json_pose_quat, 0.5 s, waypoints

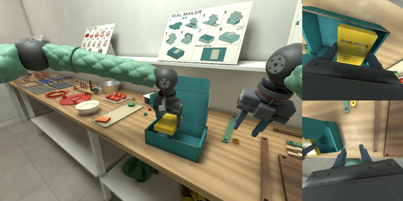R 803 -424 978, 18 20 -96, -3 -98 -21, 41. L 837 -155 906, 18 0 -98, 3 100 0, 83. Base. Camera 354 -344 1229, 80 46 -39, 48 -87 -3
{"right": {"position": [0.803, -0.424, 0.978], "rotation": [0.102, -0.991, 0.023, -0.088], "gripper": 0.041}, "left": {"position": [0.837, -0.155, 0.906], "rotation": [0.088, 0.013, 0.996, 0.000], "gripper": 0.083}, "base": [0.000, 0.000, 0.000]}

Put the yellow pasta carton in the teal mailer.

{"right": {"position": [0.803, -0.425, 0.978]}, "left": {"position": [0.854, -0.159, 0.861], "rotation": [0.090, 0.013, 0.996, -0.003], "gripper": 0.077}}
